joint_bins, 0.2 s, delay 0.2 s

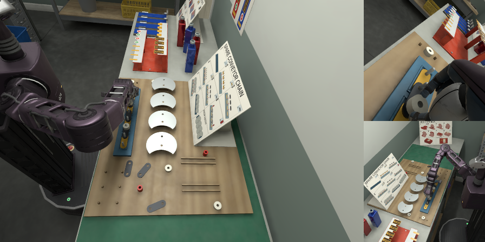R joints 118 47 -123 129 97 -31 1, 386 -44 884, 1 2 -100, 27 96 2, 12, tips 12 23 104, 12 58 105, 6 38 54, -9 35 48, -18 35 44. Torso joints 545. Base. Camera 371 -671 1527, 27 56 -78, 95 -30 11

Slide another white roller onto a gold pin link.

127 128 127 128 124 129 130 0 128 128 128 128 128 128 128 128 128 128 128 128 128 128 128 128 128 128 128
